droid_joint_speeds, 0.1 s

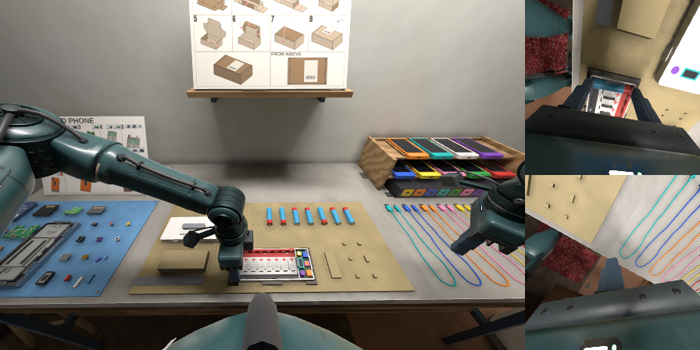R joints 109 96 -104 122 -89 95 -19, 317 -425 140, 0 0 -100, 72 -70 0, 0. L joints 102 23 -119 120 88 -63 5, 338 66 37, 0 0 -100, 100 1 0, 71. Torso joints 403. Base. Head 0 38. Camera 115 0 494, 79 0 -61, 0 -100 0

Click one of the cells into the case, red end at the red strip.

[0.00, 0.01, 0.00, 0.01, 0.00, 0.00, 0.00, 1.00, 0.06, 0.03, 0.05, 0.04, 0.07, -0.05, -0.01, 0.28, 0.000, 0.000, 0.000, 0.00, 0.00, 0.00]
